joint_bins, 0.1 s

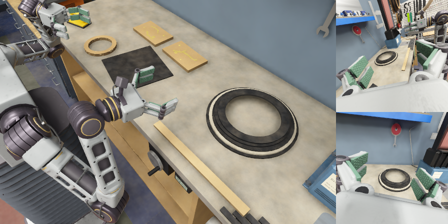R joints 21 42 49 142 -124 92 23, 419 -484 373, 99 -8 -7, -10 -97 -22, 112. L joints 59 27 -23 142 -113 67 28, 373 -36 385, 40 -91 -7, -92 -40 1, 112. Torso joints 342. Camera 109 -891 861, 41 51 -76, 78 -63 0

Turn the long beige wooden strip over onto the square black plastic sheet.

128 128 128 128 128 128 128 164 128 128 128 128 128 128 128 255 128
